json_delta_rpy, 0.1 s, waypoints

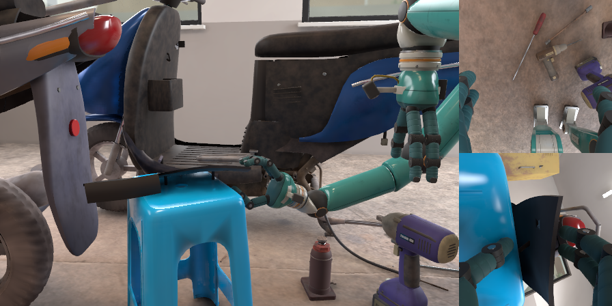R 792 -8 419, 76 49 42, -34 -25 91, 50, tips 0 -34 145, 12 34 147, -12 34 147. L 490 159 513, 0 0 -100, 0 -100 0, 126, tips 0 75 145, 12 -74 147, -12 -74 147. Camera 689 790 666, 16 -96 -23, -99 -16 0

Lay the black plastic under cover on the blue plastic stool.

{"right": {"position": {"x": 0.6, "y": 0.0, "z": 0.2}, "rotation": {"roll": 0.2, "pitch": -0.3, "yaw": -0.3}, "grip": 0.42, "thumb": {"thumb_x": 0.0, "thumb_y": -1.9, "thumb_z": 0.3}, "index": {"index_x": 0.0, "index_y": 0.3, "index_z": -0.2}, "middle": {"middle_x": 0.0, "middle_y": 1.3, "middle_z": 0.0}}, "left": {"position": {"x": 0.0, "y": 0.1, "z": 0.0}, "rotation": {"roll": 0.1, "pitch": 0.1, "yaw": 0.0}}}
